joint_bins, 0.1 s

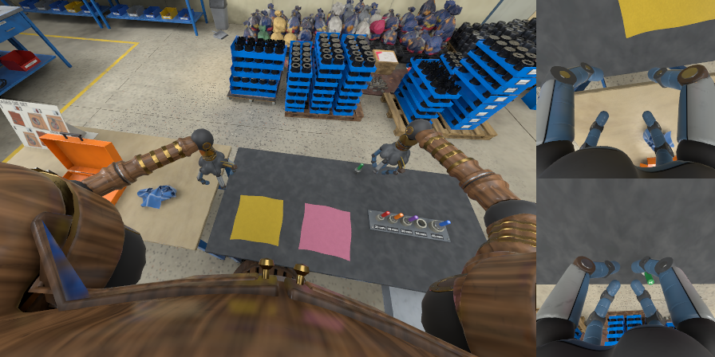R joints 61 67 -94 73 69 -79 -29, 721 -508 939, 0 1 -100, 72 70 1, 36, tips 0 -28 179, 28 0 179, 0 28 179, -28 0 179. L joints 75 62 -108 116 56 -88 82, 534 329 949, 0 1 -100, -82 -57 -1, 110, tips 0 65 179, 65 0 179, 0 -65 179, -65 0 179. Torso joints 516. Base. Camera 103 9 1744, 50 8 -86, 15 -99 0

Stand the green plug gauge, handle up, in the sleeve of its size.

118 127 131 121 128 128 130 47 128 128 128 128 128 128 128 128 128 128 128 128 128 128 128 128 128 128 128 144 128 128 128 128 128 128 128 128 128 128 128 128 128 128 128 128
